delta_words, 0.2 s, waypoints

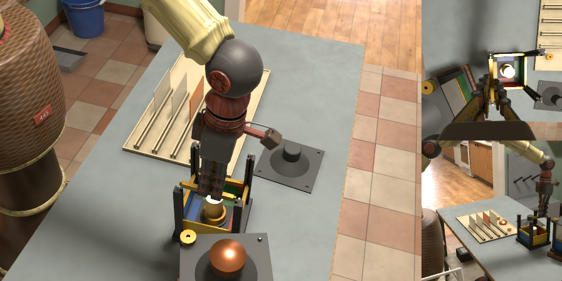R 16 677 529, -9 100 2, 25 1 97, 8. Base. Camera 881, 2 72 69, 100 -2 0

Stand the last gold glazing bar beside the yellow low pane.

R down 8 tipright 1 close 8 B501500500
